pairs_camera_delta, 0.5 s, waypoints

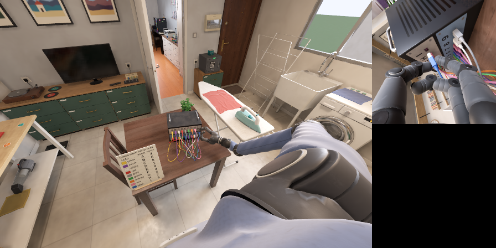R 112 75 1142, -84 -30 44, -25 95 18, 0, tips 0 -14 168, 15 10 176, -15 -25 119. Base. Camera 1738, 0 -72 -69

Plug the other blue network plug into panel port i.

position x=+0 y=-6 z=+6 rotation rx=+0.3 ry=+2.6 rz=+1.3 thumb thumb_x=+0 thumb_y=+12 thumb_z=-6 index index_x=+0 index_y=-18 index_z=-9 middle middle_x=+0 middle_y=+0 middle_z=+0
